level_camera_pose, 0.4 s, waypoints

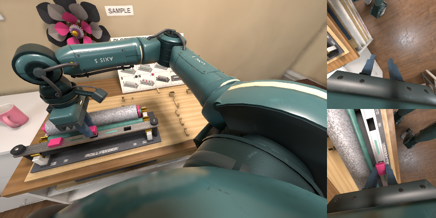R -234 306 216, 0 100 0, 26 0 -97, 23. L -446 248 -100, 0 100 0, -43 0 -90, 37. Base. Head -45 45. Camera 1294, 0 71 71, 100 0 0
R442577304500600500526500403023 L388562225500600500457500410037 B500500500 E500500

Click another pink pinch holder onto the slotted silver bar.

R442581304499600500526500403000 E501500
